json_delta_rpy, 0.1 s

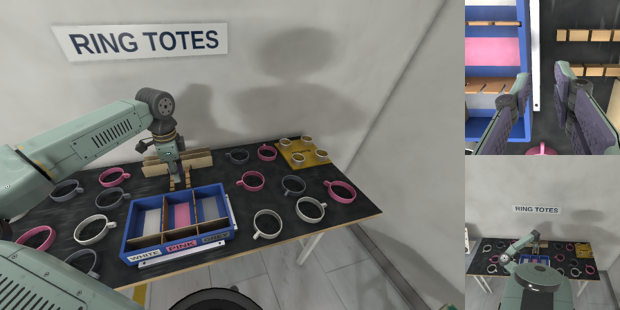R 679 72 122, -1 -1 -100, 100 3 -1, 26. Base. Head -13 40. Camera 239 -19 549, 75 -17 -64, -22 -97 0

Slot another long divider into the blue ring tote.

{"arm": {"position": {"x": 24.4, "y": 0.9, "z": -5.6}}}
